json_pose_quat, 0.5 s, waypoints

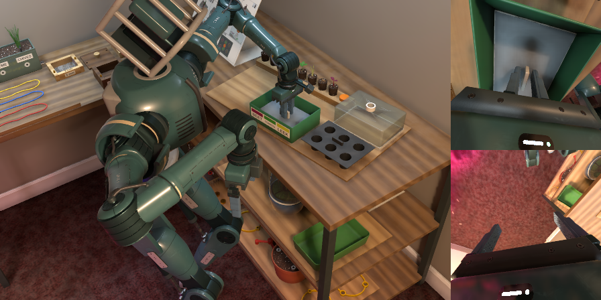R 344 -234 300, 0 0 -100, 0 100 0, 110. L 309 395 56, 0 -1 -100, -50 -86 0, 22. Base. Camera 617 -1012 1191, -27 69 -67, 95 31 -7
{"right": {"position": [0.344, -0.234, 0.300], "rotation": [0.000, 0.000, -1.000, 0.000], "gripper": 0.110}, "left": {"position": [0.309, 0.395, 0.056], "rotation": [0.003, 0.966, -0.260, 0.001], "gripper": 0.022}, "base": [0.000, 0.000, 0.000]}

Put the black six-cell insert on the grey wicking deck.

{"left": {"position": [0.320, 0.389, 0.103], "rotation": [0.002, 0.965, -0.264, 0.001]}}
